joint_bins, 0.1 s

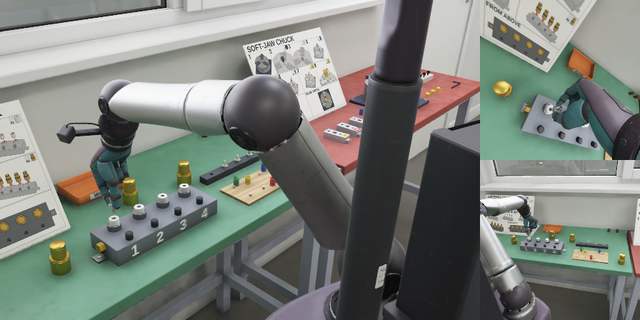R joints -75 36 -59 84 28 57 7, 495 303 102, -27 -4 -96, 95 13 -28, 5, tips 15 33 124, 15 61 125, 7 45 64, -10 42 57, -22 42 52. Torso joints 469. Base. Camera -397 541 644, 77 -47 -44, -51 -86 2

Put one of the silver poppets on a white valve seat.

128 128 128 128 128 128 128 0 128 128 128 128 128 128 128 128 128 128 128 128 128 128 128 128 128 128 128
